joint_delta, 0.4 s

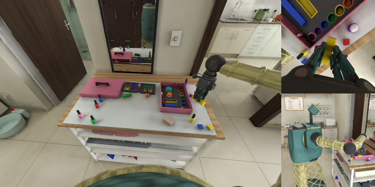R joints 116 78 66 119 95 89 20, 592 -442 118, -1 0 -100, 35 -94 0, 23. Torso joints 583. Base. Head -7 43. Camera 133 -11 617, 73 -9 -68, -12 -99 0

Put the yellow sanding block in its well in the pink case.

R493445502496515480378492
